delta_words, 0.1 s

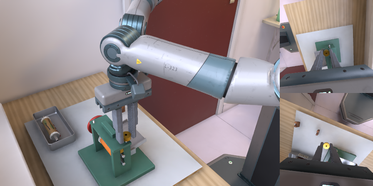R -54 547 738, -12 99 -4, 73 6 -68, 27. L -42 498 513, 0 100 0, -84 0 -54, 27. Base. Camera 1428, -1 58 82, 100 1 0

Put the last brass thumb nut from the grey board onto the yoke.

R left 3 up 19 near 1 tipaway 1 ccw 13 tipleft 2 close 4 L left 1 down 4 cw 7 close 5 B500500500
